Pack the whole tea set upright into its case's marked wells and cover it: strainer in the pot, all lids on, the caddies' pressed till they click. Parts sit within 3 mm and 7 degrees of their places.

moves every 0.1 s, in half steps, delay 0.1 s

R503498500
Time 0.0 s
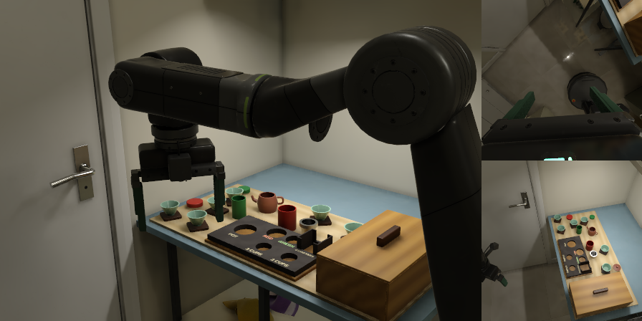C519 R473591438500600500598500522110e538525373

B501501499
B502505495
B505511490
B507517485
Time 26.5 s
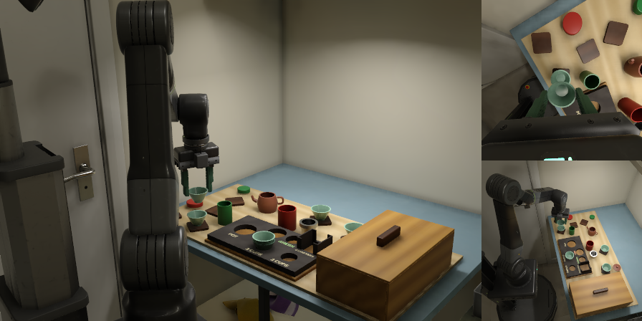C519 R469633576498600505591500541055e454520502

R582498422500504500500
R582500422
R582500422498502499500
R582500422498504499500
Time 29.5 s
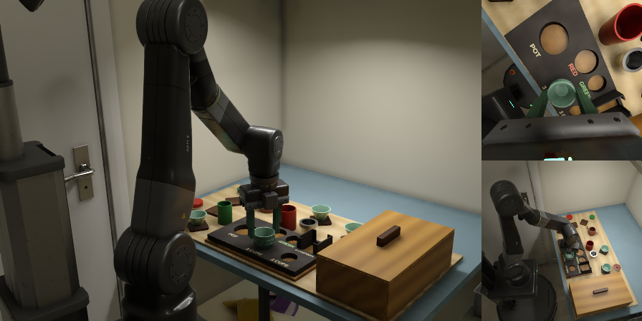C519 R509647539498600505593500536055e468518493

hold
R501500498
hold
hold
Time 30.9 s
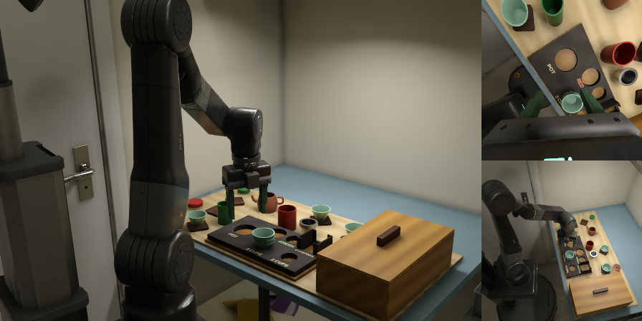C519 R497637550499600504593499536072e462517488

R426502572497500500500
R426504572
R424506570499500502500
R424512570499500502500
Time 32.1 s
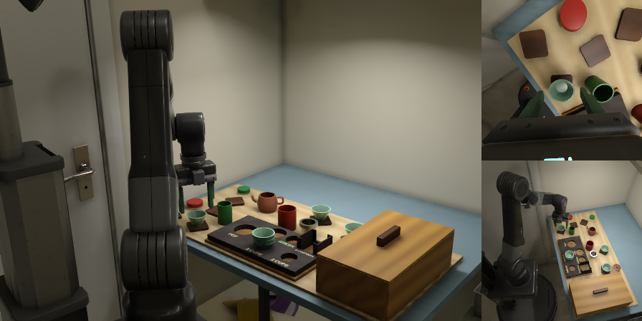C519 R465647580500600500593500536072e452524514

hold
R501512496
R501524496
R501522496
R501512498500500500478
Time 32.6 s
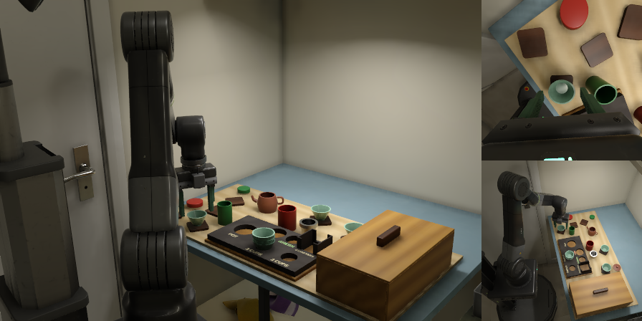C519 R465650580500600500593500536072e452525516

R501504498
hold
R500500497
hold
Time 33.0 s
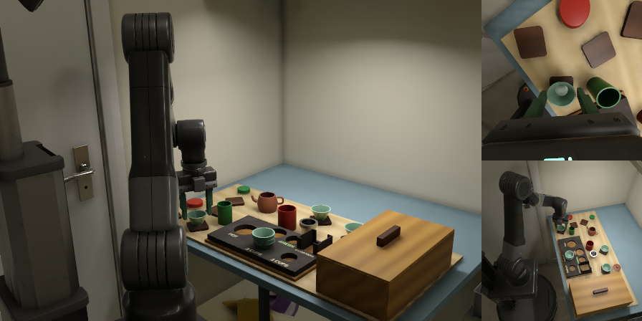C519 R465652580500600500593500536054e452526517

hold
R500500497500500500495
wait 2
R504484495
R509466492
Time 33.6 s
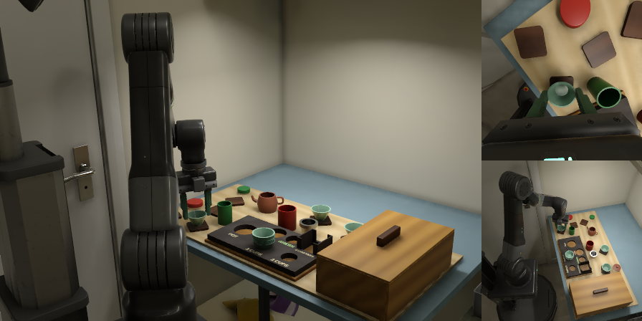C519 R465651580500600500593500536054e452525516

R523446477
R540436460500502500500
R558446443500504500500
R568462434
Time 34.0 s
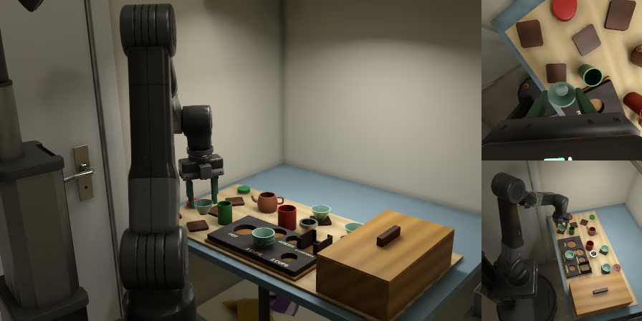C519 R472640574500600501594500535054e455521507

R572474429500502500500
R576484427498504499500
R576492427498504499500
R576496427
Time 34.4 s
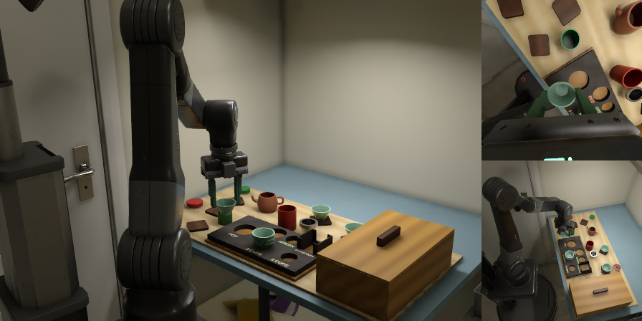C519 R488635558500600500594500533054e459518494

R576498427498504499500
R577500425
R577500425498504499500
R576500427
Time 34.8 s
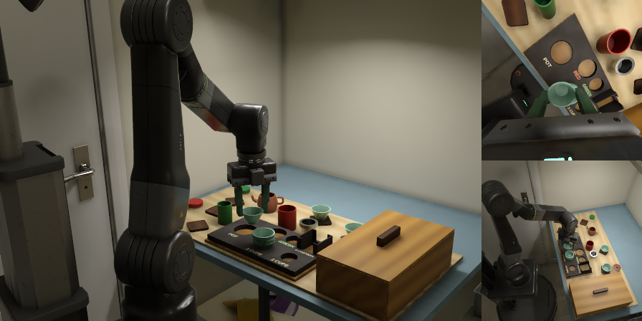C519 R505635542499600500595501530054e462516487

R574504428500502497500
R572512432500504497500
R554532448
R534550468
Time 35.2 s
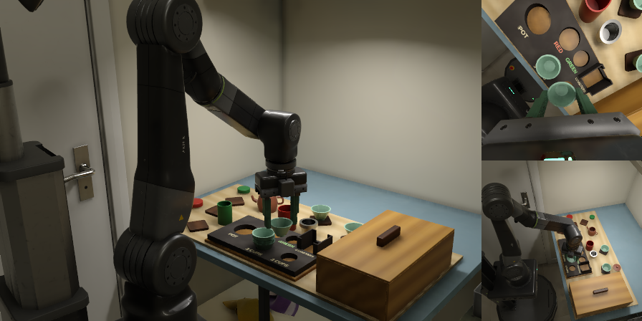C519 R520637528500600501596500528054e465516484

R516546485
R505532496
R498516499500500500500
R498506499
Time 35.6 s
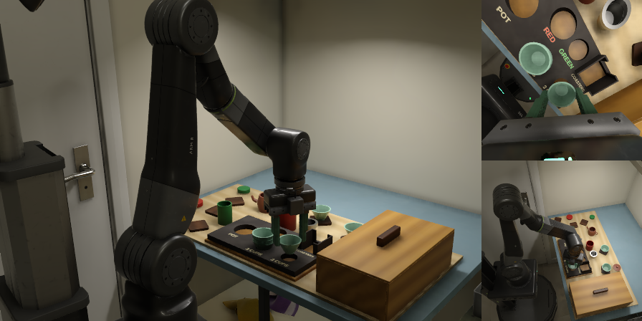C519 R524646525500600500596500528054e472518490

hold
hold
R500506500
R500516500
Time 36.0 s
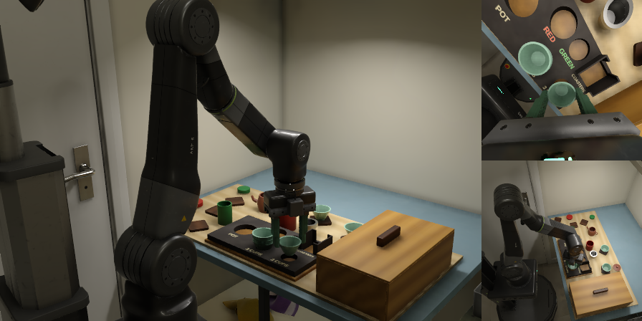C519 R524646525500600500596500528054e472518490

R498522499
R498520499
R498516499
R500512500500500500510
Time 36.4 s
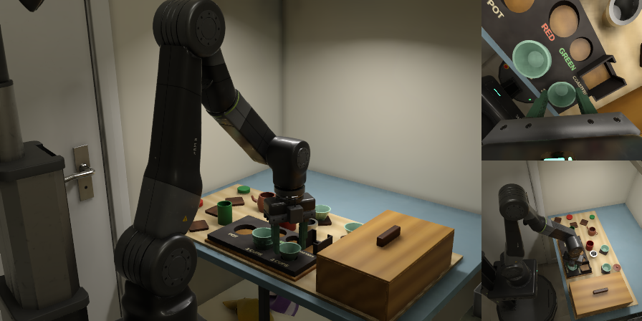C519 R523651525500600500596500528054e475519493

R500506500500500500508
hold
hold
hold
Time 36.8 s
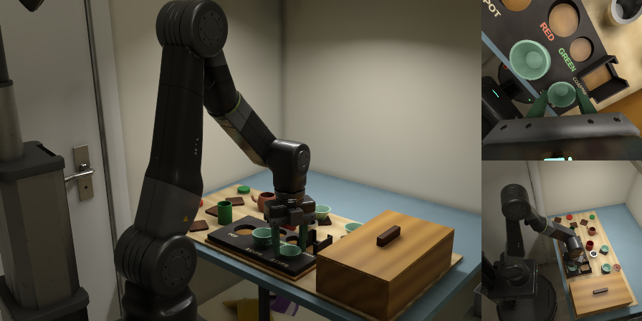C519 R524652525500600500596500528060e476520495

hold
hold
hold
R500484500
R500466503500500500510
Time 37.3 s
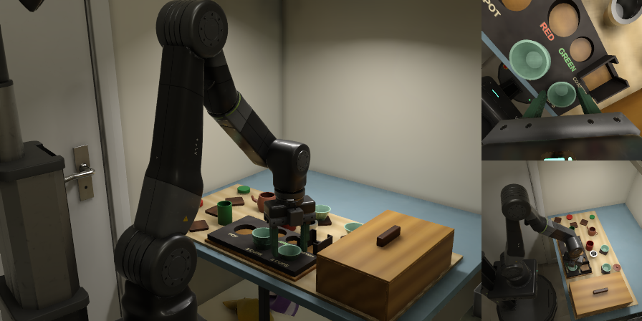C519 R524652525500600500596500528062e476520495

R506442515
R516428532
R526436555
R536456575
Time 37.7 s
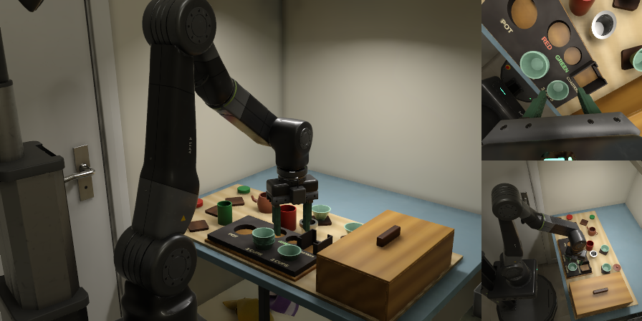C519 R527637532500600500596500528072e471518490

R542478587
R544492591
R544500591
R544504591
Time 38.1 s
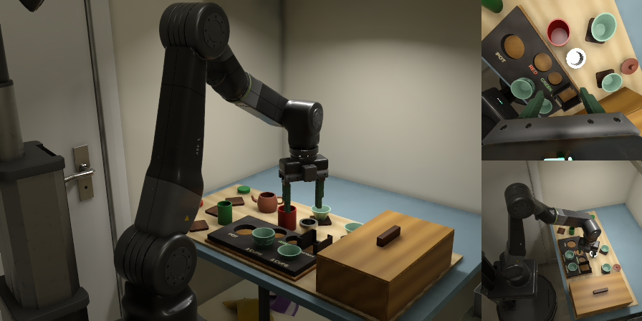C519 R535634550500600500596500528072e477521499

R542506590
R542508590
R544514588
R540522583
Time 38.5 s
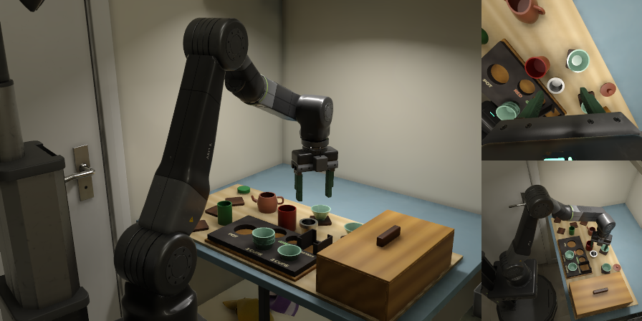C519 R546637573500600499596501528072e488532518

R530534566
R521544546
R510540523
R504528505
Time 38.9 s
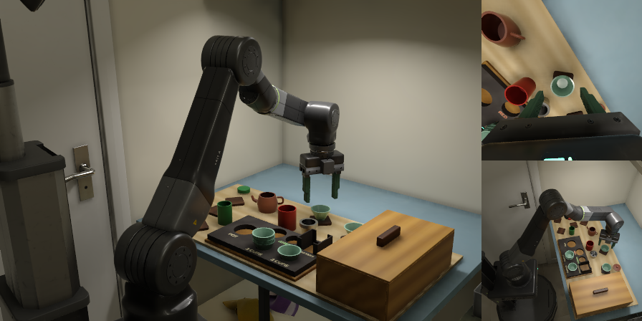C519 R551644584500600499596501528072e493539526

R500512497
hold
R500500497
hold
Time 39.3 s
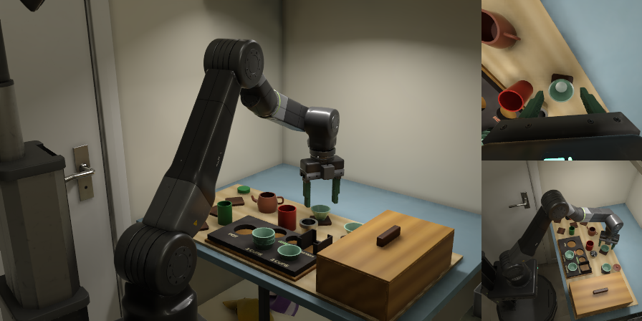C519 R551647584500600500596500528072e494541528

hold
hold
R498496496
hold
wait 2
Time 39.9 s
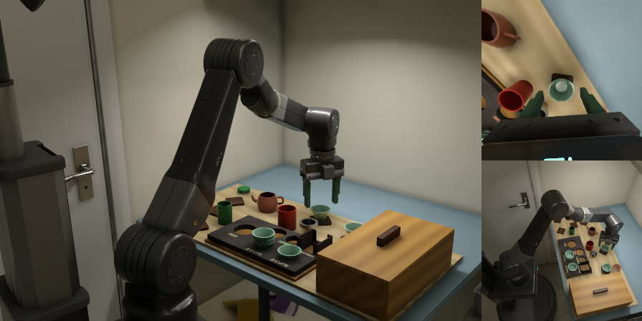C519 R551647584500600500596500528072e494540528

R498512499
R498524499
R498522499
R498512499500500500478
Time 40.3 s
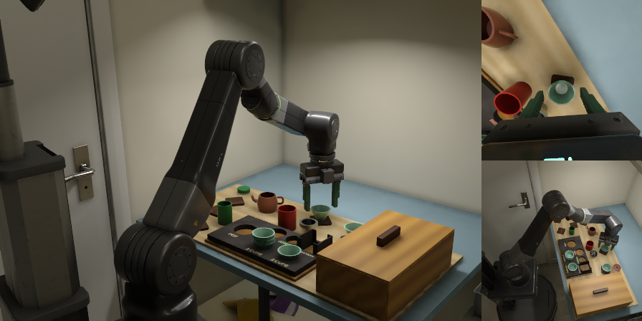C519 R551651584500600500596500528072e495541529

R500504497
R500500497
hold
hold
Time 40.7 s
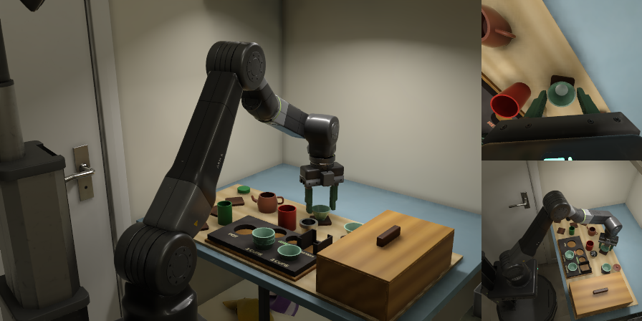C519 R551652584500600500596500528055e495542530

hold
hold
R498498499500500500494
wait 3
R500484497
R497468490
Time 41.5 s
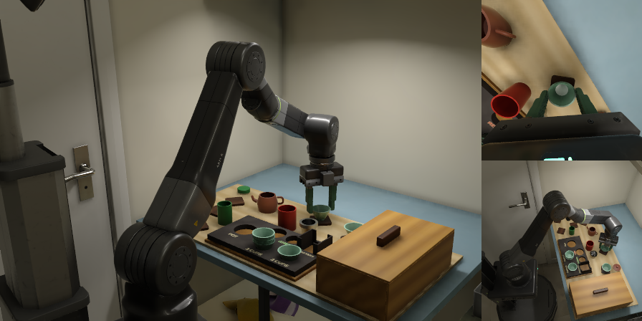C519 R551651584500600500596500528055e495542529

R488448473
R478438453
R466446432
R462462418
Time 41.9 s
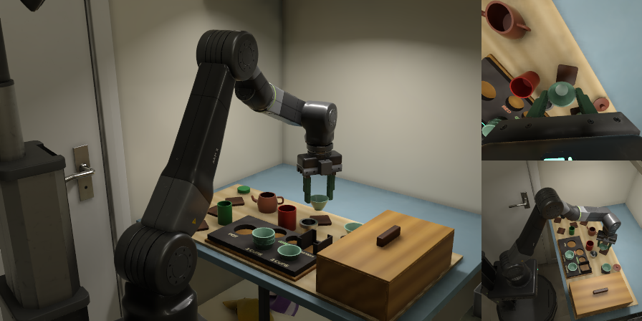C519 R547640576500600500596500528055e491536523

R458476413
R456484412500500500500
R456492409
R456496409
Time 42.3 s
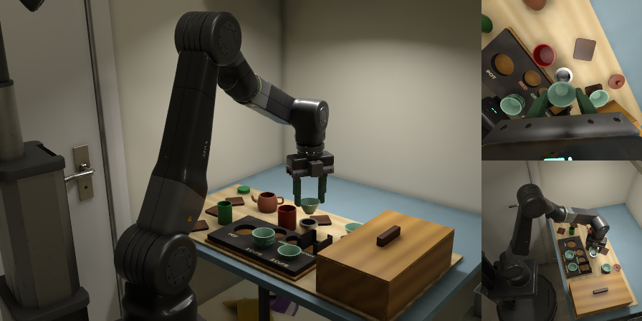C519 R538636557500600500596500528055e482526508

R456498409
R456498409
R456498412
R458500416
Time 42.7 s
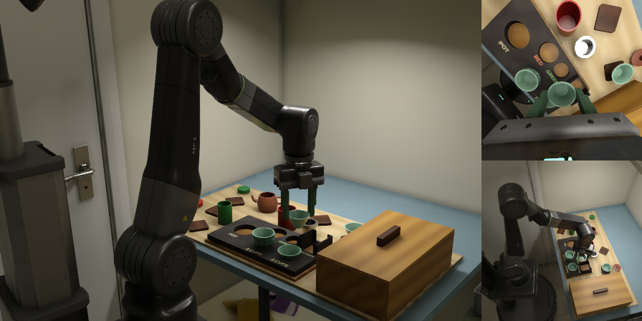C519 R528636535500600501596500528055e471518490

R468510436
R480518460
R490524483
R496524495
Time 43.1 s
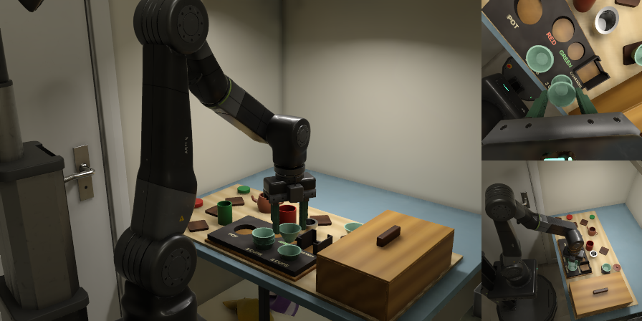C519 R523638525500600500596500528055e468517485

R498514499
R500502500
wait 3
R500500500
R502500501
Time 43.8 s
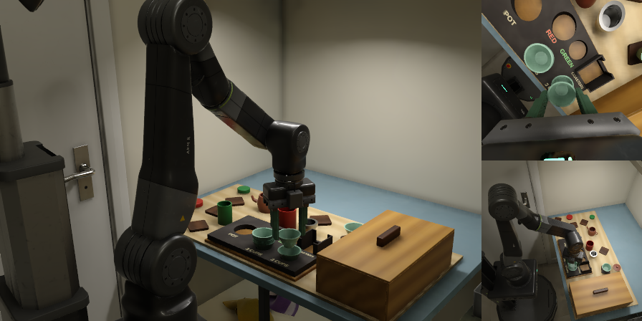C519 R523641525500600500596500528055e470517487

hold
R500500500
hold
hold
R498512499
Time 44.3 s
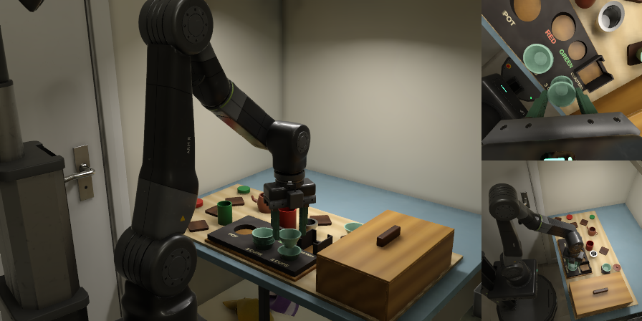C519 R524641525500600500596500528055e470517487

R498524499
R498530499
R498530499
R498522499
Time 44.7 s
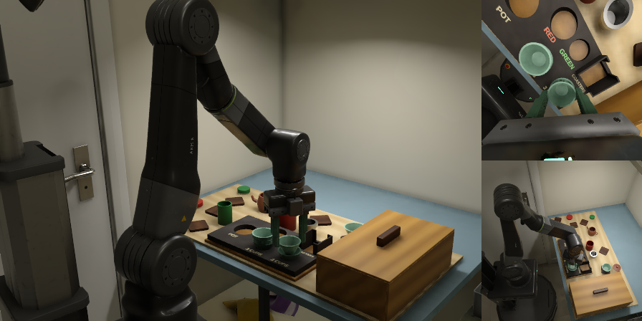C519 R523647525500600500596500528055e472518490

R500512500500500500510
R500506500500500500508
hold
hold
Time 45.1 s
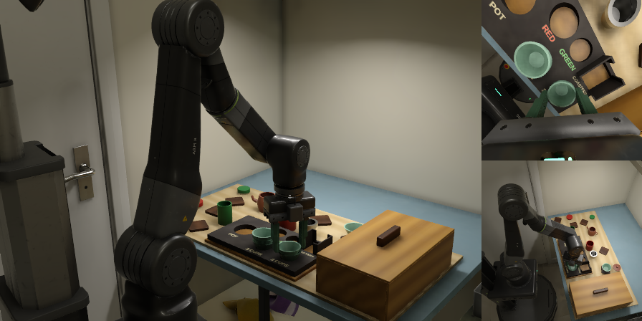C519 R523649525500600500596500528055e474519493

hold
hold
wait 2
R501482498
R508462503500500500509
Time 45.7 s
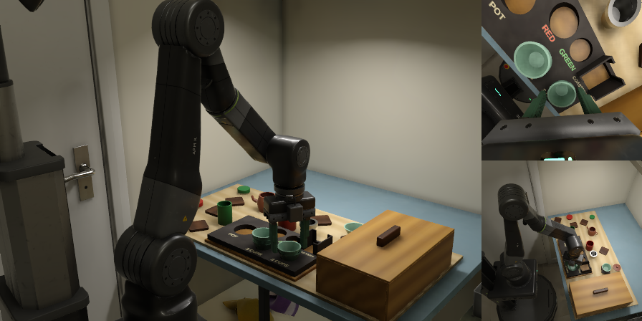C519 R523649525500600500596500528063e474519493

R533450520500496500500
R559448537500494500500
R579462548500492500500
R589478555500490500500
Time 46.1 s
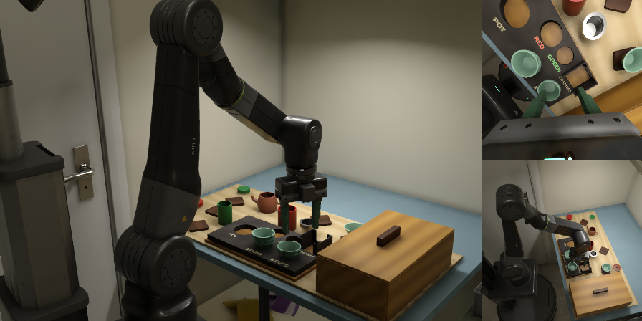C519 R535638532500600500595500532072e476520493

R593492556500490500500
R593498556501490498500
R592506557501490498500
R589514555501490498500
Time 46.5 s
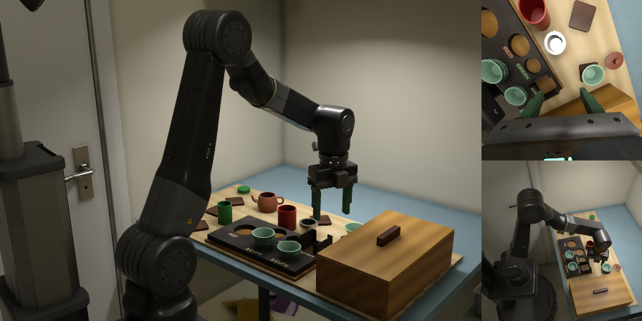C519 R553637544500600500592500538072e487525502

R573528546500492500500
R554538531500494500500
R528538516501496498500
R506530505
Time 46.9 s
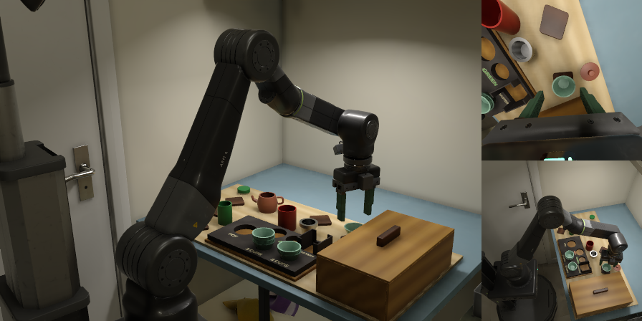C519 R568644553499600499590501544072e500534512

R498516499
hold
hold
hold
hold
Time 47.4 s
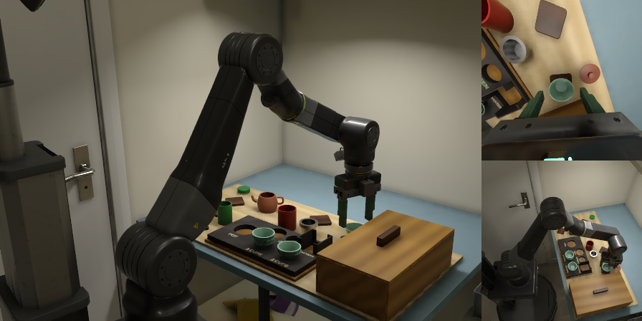C519 R568647553500600500590500544072e502536514

hold
R497498498
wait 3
R497512500
R497524500
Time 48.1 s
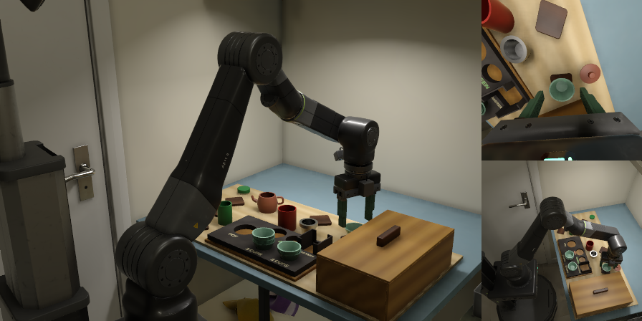C519 R568647553500600500590500544072e502536514

R500522500
R500512500500500500479
R498504499
R498502499
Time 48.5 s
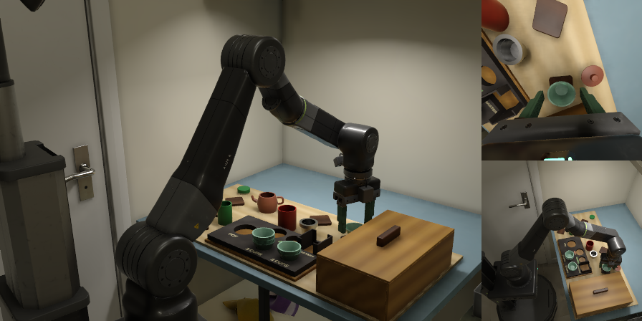C519 R568652553500600500590500544072e504538516

hold
hold
hold
hold
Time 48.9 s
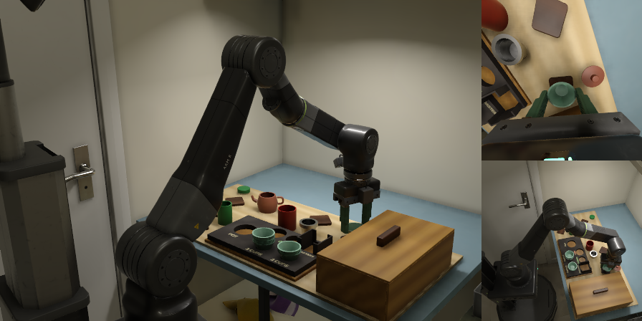C519 R568652553500600500590500544055e504538516

R498498499500500500494
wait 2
R497482498
R494464495
R481442488
R464430478
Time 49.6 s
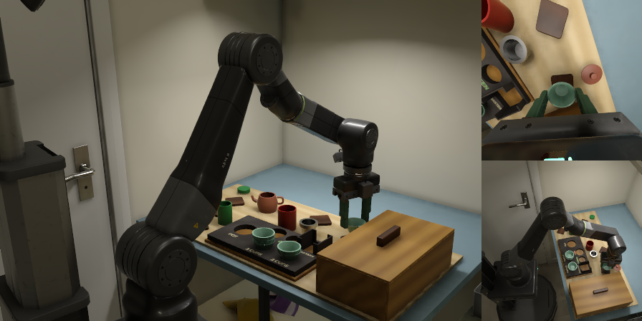C519 R567647553500600500590500544055e502536514

R444434465
R427452454
R419472448500500500500
R414484448
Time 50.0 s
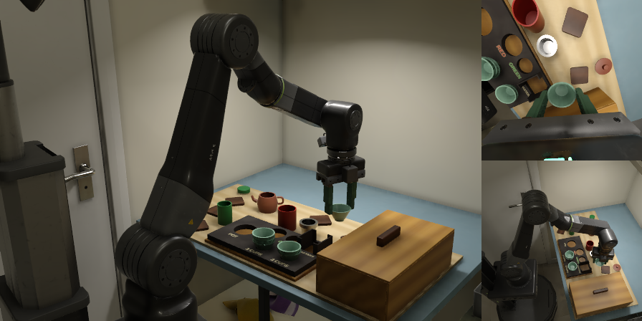C519 R554634544500600500590500544055e490527504

R413492446
R413498446
R414500448
R419500448
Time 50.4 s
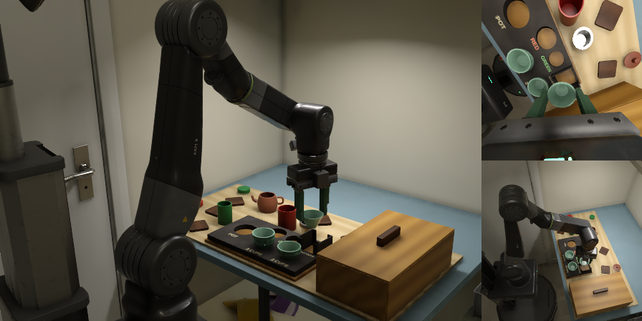C519 R535633533500600500590500544055e476519492

R437508460
R459518474
R481524488
R494522498
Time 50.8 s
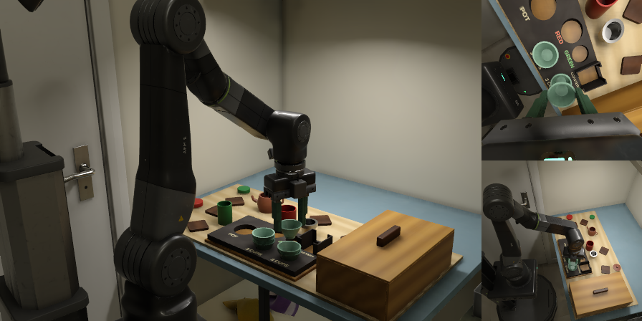C519 R523636525500600500590500544055e467517484

R500514500
hold
R498500499
hold
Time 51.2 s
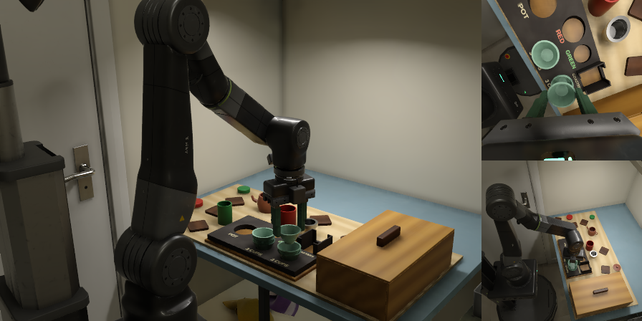C519 R523639525500600500590500544055e468517486

R500502500
R500512500
R501522498
R501528498
